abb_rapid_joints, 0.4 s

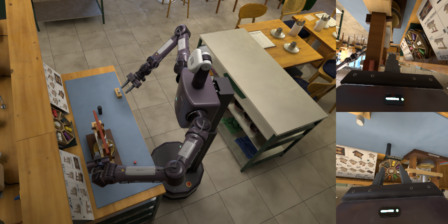R joints 38 108 -76 131 2 -3 65, 444 -314 200, 73 36 -58, -54 82 -18, 40. L joints 97 56 -106 70 -40 59 52, 613 238 293, 14 -86 -50, 98 19 -4, 0. Torso joints 738. Base. Camera 482 858 1490, -20 -58 -79, -98 15 13
T_ROB_R: MoveAbsJ [38.1,107.5,-76.0,131.3,1.7,-3.5,65.1], vmax, fine, tool0;
T_ROB_R: g_MoveTo 39.7;
T_ROB_L: MoveAbsJ [97.0,56.4,-106.4,70.3,-40.1,58.6,51.6], vmax, fine, tool0;
T_ROB_L: g_MoveTo 0.0;
Set_torso [737.8];
Set_base [0.0,0.0,0.0];

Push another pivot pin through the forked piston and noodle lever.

T_ROB_R: MoveAbsJ [38.4,107.9,-78.5,121.1,-2.7,-1.0,79.9], vmax, fine, tool0;
T_ROB_L: MoveAbsJ [96.9,56.4,-106.5,70.2,-40.0,58.6,51.5], vmax, fine, tool0;
T_ROB_L: g_MoveTo 0.3;
Set_base [-0.1,-0.1,0.0];
